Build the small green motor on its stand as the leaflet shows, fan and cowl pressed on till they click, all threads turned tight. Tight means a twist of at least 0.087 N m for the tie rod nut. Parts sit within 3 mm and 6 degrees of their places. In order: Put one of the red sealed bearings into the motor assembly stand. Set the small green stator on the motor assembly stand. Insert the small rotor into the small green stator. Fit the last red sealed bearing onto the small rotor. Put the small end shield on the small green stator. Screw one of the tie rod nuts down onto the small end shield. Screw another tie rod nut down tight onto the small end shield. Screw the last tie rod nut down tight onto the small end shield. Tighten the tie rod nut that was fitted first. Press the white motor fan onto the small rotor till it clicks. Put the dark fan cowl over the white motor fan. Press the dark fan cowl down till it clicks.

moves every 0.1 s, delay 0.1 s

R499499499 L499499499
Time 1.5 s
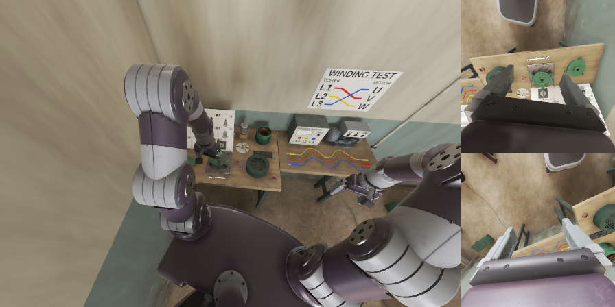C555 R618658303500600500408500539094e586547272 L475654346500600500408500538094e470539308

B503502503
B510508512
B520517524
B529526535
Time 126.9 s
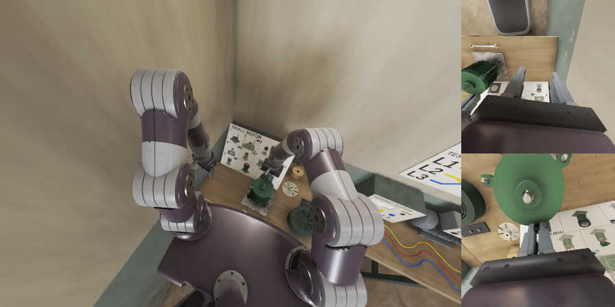C555 R551693342500600500420500560009e552575307 L471664337500600500422500562051e470542311

R501499499500556500500
R501499499500557500500
R501499499501557500500
R501499499501556500500
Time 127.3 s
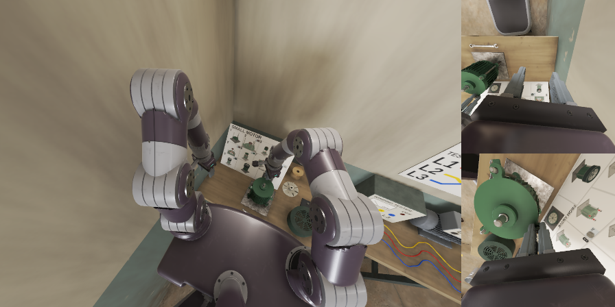C555 R551693342500600500495500600009e552575307 L471664337500600500422500562051e470542311

R501499499500557500500
R501499498500553500506
R501499498500533500500
R501500499500512500500
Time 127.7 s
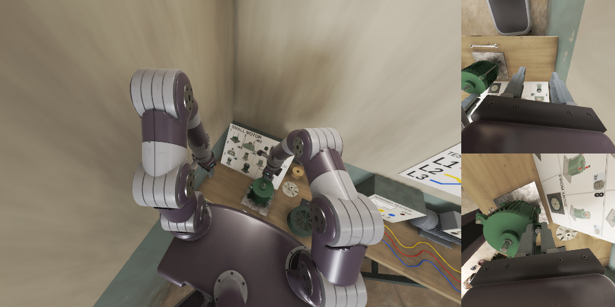C555 R551693342500600500567500574015e552575306 L471664337500600500422500562051e470542311

R500500499
hold
hold
hold
R500499499500475500500
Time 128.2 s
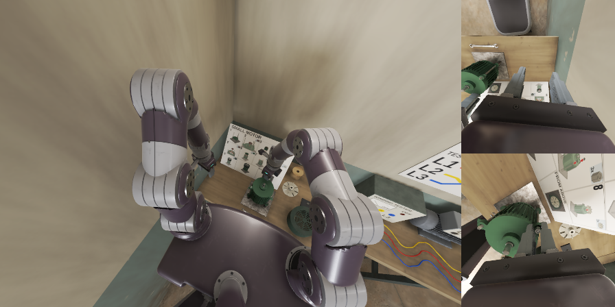C555 R551693342500600500571500571015e552575307 L471664337500600500422500562051e469542311

R501499499500451500500
R501499499501444500500
R500499499501443500500
R500499498500443500500
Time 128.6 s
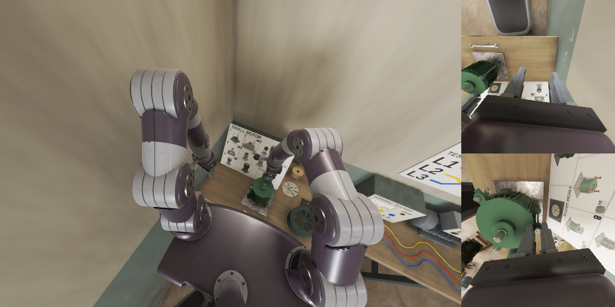C555 R551693342500600500520500598015e552575306 L471664337500600500422500562051e469542311

R500499498500444500500
R500499499500444500500
R501499499500443499500
R501499499500443499500
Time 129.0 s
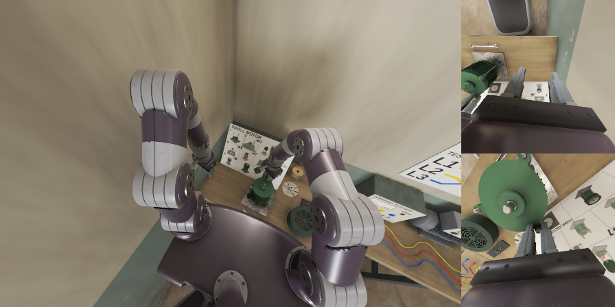C555 R550693342500600500438499578015e552575306 L471664337500600500422500562051e469542311

R500499499500444500500
R500499499500444500500
R500499498500443500500
R500499498500443500500
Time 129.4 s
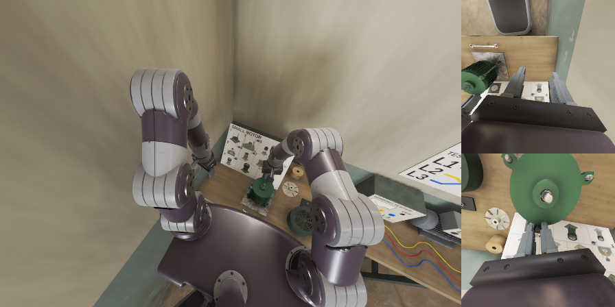C555 R551693342500600500400500503015e552575306 L471664337500600500422500562051e469542311

R501499499500443499500
R501499499500443499500
R500499499500443500500
R500499499500443500500
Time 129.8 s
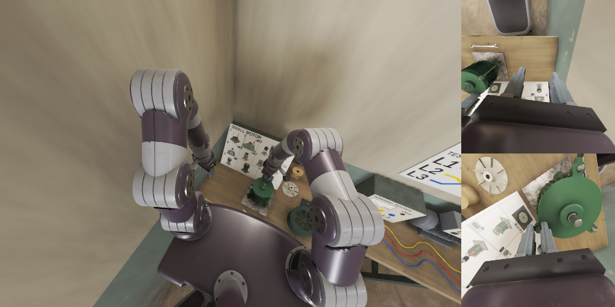C555 R551692342500600500434500425015e552575306 L471664337500600500422500562051e469542311

R501499499501443500500
R500499498501443500500
R500499498500444500500
R500499499500444500500
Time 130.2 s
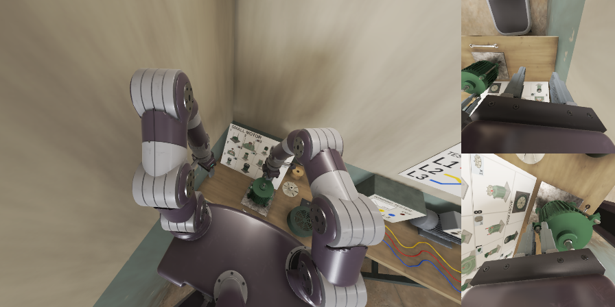C555 R551692342500600500515500401015e552575306 L471664337500600500422500562051e469542311

R501499499500443500500
R501500499501443499500
R500500499501447500500
R500499498500467500500
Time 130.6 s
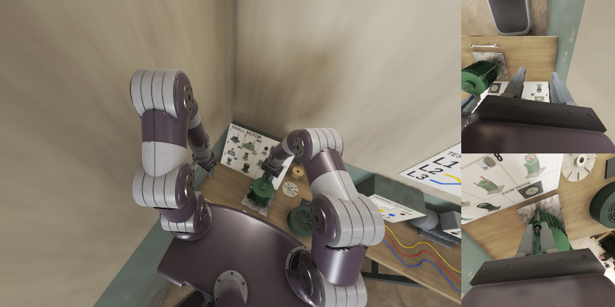C555 R551693342500600500585500448015e552575306 L471664337500600500422500562051e469542311

R501499499500489500493
R500499499
R501499499500505500500
R501499499500525500500
